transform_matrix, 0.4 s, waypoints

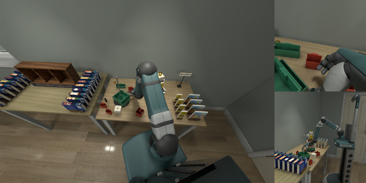R 628 5 81, 33 41 -85, 79 -61 1, 49, tips 15 15 124, 22 79 125, 4 79 125. Base. Head -19 50. Camera 13 149 873, 60 -21 -77, -32 -95 0
matrix: 0.512 0.794 0.328 0.628 0.681 -0.608 0.409 0.005 0.524 0.014 -0.852 0.081; gripper: 0.049; thumb: 0.015 0.015 0.124; index: 0.022 0.079 0.125; middle: 0.004 0.079 0.125
base: 0.000 0.000 0.000
head: -0.327 0.878

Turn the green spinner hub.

matrix: 0.526 0.781 0.336 0.618 0.670 -0.624 0.402 -0.007 0.523 0.014 -0.852 0.101; gripper: 0.048; middle: 0.004 0.078 0.125
head: -0.328 0.878
